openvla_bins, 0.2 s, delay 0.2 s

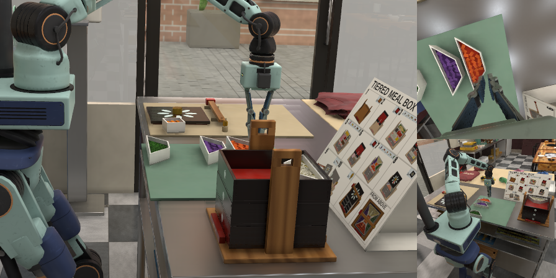R 125 -18 1827, -6 96 27, 99 2 15, 11. Base. Camera 578, 5 -96 -28

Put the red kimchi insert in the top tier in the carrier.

127 128 134 128 128 128 20 128 128 128
